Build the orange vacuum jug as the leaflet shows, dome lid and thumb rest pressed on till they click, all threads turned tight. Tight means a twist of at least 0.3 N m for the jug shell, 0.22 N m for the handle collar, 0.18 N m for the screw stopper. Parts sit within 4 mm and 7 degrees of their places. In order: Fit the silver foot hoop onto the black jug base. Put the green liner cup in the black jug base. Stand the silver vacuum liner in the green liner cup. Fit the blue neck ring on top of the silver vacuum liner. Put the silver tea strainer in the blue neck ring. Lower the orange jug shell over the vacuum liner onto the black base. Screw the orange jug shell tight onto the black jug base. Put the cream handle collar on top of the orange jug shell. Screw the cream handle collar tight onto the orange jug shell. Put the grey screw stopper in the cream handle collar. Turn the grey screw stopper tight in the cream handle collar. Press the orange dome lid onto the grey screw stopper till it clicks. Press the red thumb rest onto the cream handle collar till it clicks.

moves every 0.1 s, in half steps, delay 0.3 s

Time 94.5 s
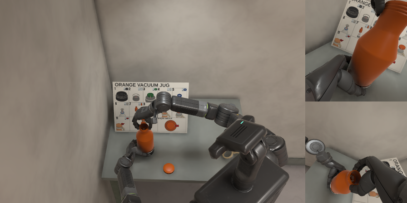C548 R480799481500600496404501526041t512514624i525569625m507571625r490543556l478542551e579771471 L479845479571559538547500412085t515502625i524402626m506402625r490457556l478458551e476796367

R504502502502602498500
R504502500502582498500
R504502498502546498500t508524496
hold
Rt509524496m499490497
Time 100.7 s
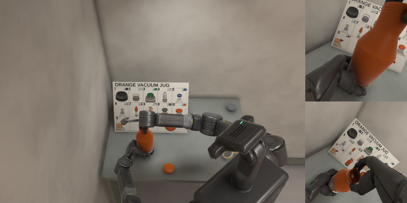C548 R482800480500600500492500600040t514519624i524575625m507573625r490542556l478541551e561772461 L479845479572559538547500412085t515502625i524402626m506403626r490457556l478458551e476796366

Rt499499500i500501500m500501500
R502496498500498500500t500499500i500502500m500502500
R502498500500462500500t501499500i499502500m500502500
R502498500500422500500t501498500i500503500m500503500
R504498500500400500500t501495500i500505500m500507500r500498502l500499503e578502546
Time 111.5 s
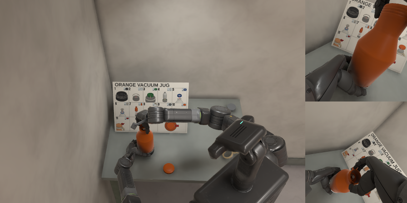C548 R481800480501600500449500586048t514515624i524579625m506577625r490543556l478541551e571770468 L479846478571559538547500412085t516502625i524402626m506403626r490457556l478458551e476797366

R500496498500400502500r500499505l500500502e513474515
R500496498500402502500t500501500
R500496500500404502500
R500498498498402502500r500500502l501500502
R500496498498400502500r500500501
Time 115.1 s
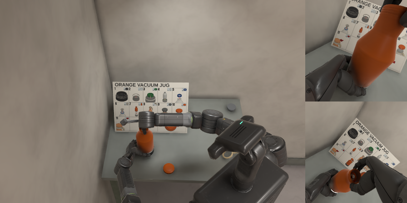C548 R481801480500600500492500600041t513518624i524574625m507574625r490541557l478541551e561769463 L479845478572559538547500412084t515502624i525402626m506402625r490457556l478458551e476796367

R500498498500504500500t499500500i501500500m500501500r500499500l500499500
Rt499499500i500501500
R502498498500504500500t500499500i500502500m500502500r500499500
R502498498500482500500t500498500i499502500m500502500
R502498498500440500500t501498500i500503500m500503500e549498532
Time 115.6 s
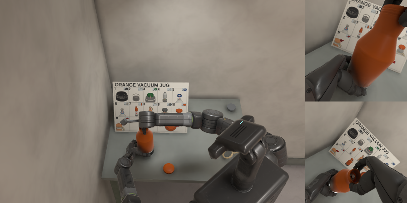C548 R481801480500600500492500600041t515518624i524575625m506574625r490543556l478542551e561769462 L479845478571559538547500412085t516502625i525402626m506402626r490457556l478458551e476796366

R502498500500408500500t501495500i500505500m500506500r500498502l500500502
R504496500500396500500t501496500m500506500r500499506l501499503
R504498500500394502500m500503500r500500505l501498507
R502498498500394502500i499501500r500500504l501499505
R502498498500398502500r500500502
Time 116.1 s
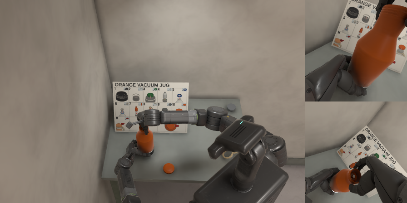C548 R481801480501600500458500591050t514514624i524579626m506579625r490541557l478541551e569769468 L479845478571559538547500412084t516502625i524402626m506402626r490457556l478458551e476797366

R500496500498400502500r500500502l500500502e523478517 Lt501469500m500517499
R500496500498404502500r500500502
R500496500500406502500r500500502
R500496498500404502500r500500502l501500501
R500494500500404500500r500500502
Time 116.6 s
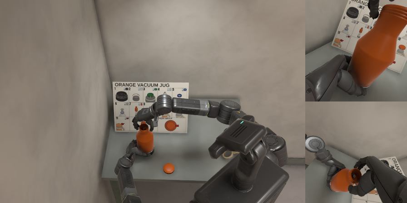C548 R482801480501600500404501529055t515511624i523582626m506582625r490540563l479539558e582766474 L479845479571559539547500412084t516502625i524402626m506402626r490457556l478458551e476797366

R500496498500408500500
R500496496500438502500
hold
R504498498500496500500
hold
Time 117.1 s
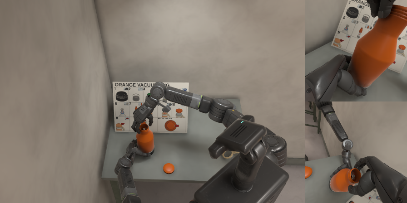C548 R481801481501600500421501439055t515511624i523582626m506582625r490540566l479539559e570761471 L479845479571559538547500412085t516502625i524403626m506403626r490457556l478458551e476797366

hold
hold
R500498498500502500500t500503500i500497500m500497500
Rt500505500i500495500m500495500
R502498500500502500500t500505500m500495500
R502498500502504500500t500505500i500495500m500495500
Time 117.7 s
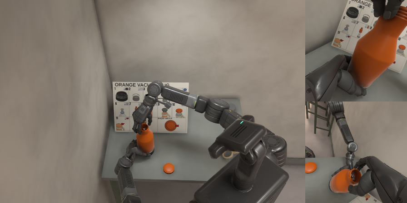C548 R482800480500600500428500431055t515511624i523582626m506582625r490540566l479539559e567760470 L479845479571559538547500412085t516502625i524403626m506403626r490457556l478458551e476797366

Rt500504500i500495500m500495500
R502498498500502500500t500504500i500495500m500499500
R502498498500502500500t500505499i500497499m500498499
R502500498500508500500t501517497i499492499m500492498r500500498l500500498
R502500498500538500500t503528493i499486497m499486496r500500497e537510516
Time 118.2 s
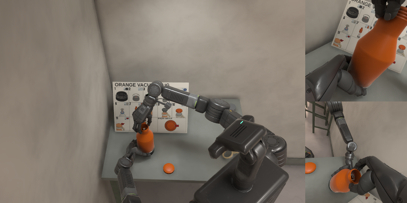C548 R481800480500600500426500432045t515517624i523576626m506576625r490540566l479539559e568760470 L479845479571559538547500412084t516502625i524403626m506403626r490457556l478458551e476797366

R502498498500572500500t503530491i498484496m499485495l501500497
R504498500500588500500t506532491i498483496m499483495r500500497
R502498498500590500500r500500497l501500497
R500498498500592500500t509531491
R500500498500592500500t510532491r500500497l500500498
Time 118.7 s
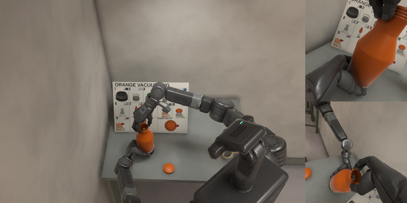C548 R481801480500600500411501455040t511519624i524574625m506575625r490540563l479539557e575762473 L479845479572559538547500412084t516502625i524403626m506403626r490457556l478458551e476797366

R500500498500594500500r500500497l500500498 Lt501468499i497511501m501517499
R500498498500590500500
R500498498500568500500
R500498498500544500500r499501498l500501498
R500498498500530500500
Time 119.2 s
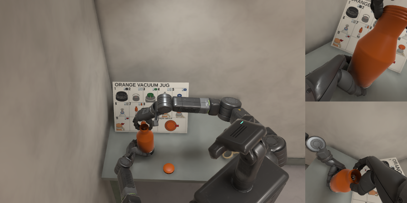C548 R482801480500600500404500526040t512519624i524574625m506575625r491540560l479539554e582764475 L479845479571559538547500412085t516502625i525403626m506403626r490457556l478458551e476797366

R500498498500528500500
R500498498502528500500
R500498498502526500500t504532490r500502499l500501499
R500498498500526500500
R500498498500528500500 Lt501469500i499514502
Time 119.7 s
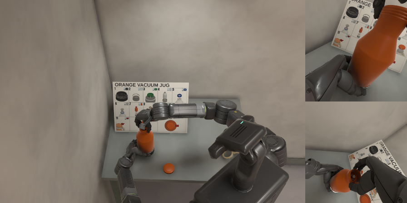C548 R482801480500600499429501570040t516519624i524574625m506574625r490540557l479540552e577766473 L479845479571559538547500412085t515502625i523401625m506402626r490457556l478458551e476797366

R500498498502528500500
R500498498502526500500
R502498500500526500500e480492493
R502498500500528500500
R500498498500528500500
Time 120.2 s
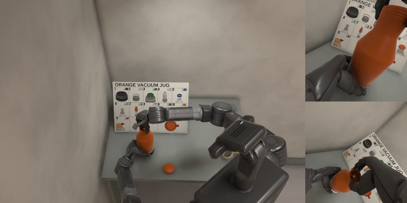C548 R481801480500600500446500584040t516519624i524574625m506574625r490542556l478541551e572767470 L479846479571559538547500412085t515502625i524401625m506402626r490457556l478458551e476797366

R500498498500528500500
R502498498502526500500
R502498498502526500500
R502498498500528500500
R500498500500526500500
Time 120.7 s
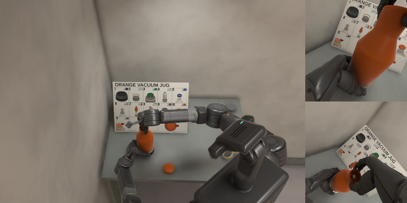C548 R481801480500600499468501595040t516519624i524574625m506574625r490542556l478541551e566766468 L479846479572559538547500412085t515502625i524401625m507402626r490457556l478458551e476796367

R500498500500516500500
hold
hold
R504498498502504500500t504525494i498488497m500488496r500501500
Rt501509499i499496499m500496499
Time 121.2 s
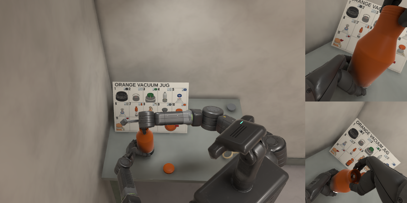C548 R481801480500600500491500600040t514519624i524574625m506574625r490542556l478541551e561766464 L479845478572559538547500412085t515502625i524401625m507402626r490457556l478458551e476796367

R502498500500504500500t500499500i500501500m500501500r500499500
R502498500500498500500t500499500i500501500r500499500
R502498500500466500500t501499500i500502500m500502500
R502498500500430500500t501499500i500502500m500502500
R504498498500412502500t500495500i500505500m500505500r500500501l500499501e572496541
